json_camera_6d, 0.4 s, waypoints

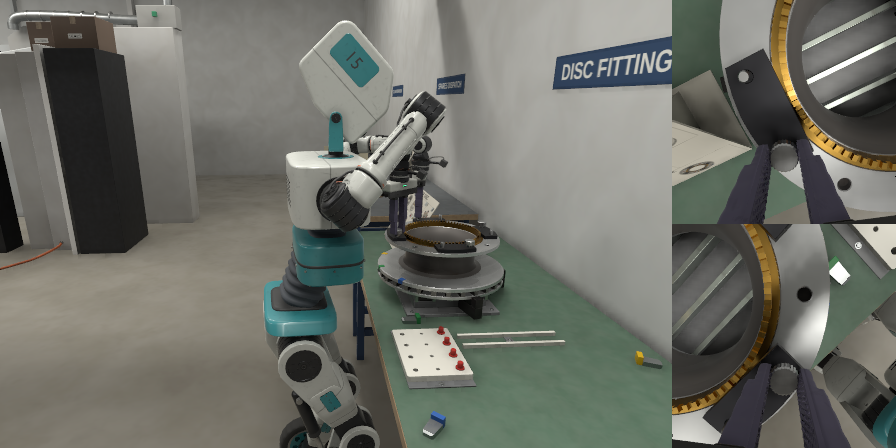R 206 18 1415, 1 96 28, -77 18 -61, 28. L 314 -41 1614, 1 96 28, -26 28 -93, 28. Base. Camera 665, -1 -96 -28
{"right": {"position": [0.206, 0.018, 1.415], "rotation": [0.633, 0.211, -0.745, -0.774, 0.184, -0.605], "gripper": 0.028}, "left": {"position": [0.314, -0.041, 1.614], "rotation": [0.967, 0.062, -0.248, -0.256, 0.276, -0.926], "gripper": 0.028}, "base": [0.000, 0.000, 0.000]}

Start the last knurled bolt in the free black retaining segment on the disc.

{"right": {"position": [0.207, 0.020, 1.415], "rotation": [0.633, 0.211, -0.745, -0.774, 0.184, -0.605], "gripper": 0.039}, "left": {"position": [0.314, -0.039, 1.614], "rotation": [0.967, 0.062, -0.245, -0.253, 0.273, -0.928], "gripper": 0.039}, "base": [0.000, 0.000, 0.000]}
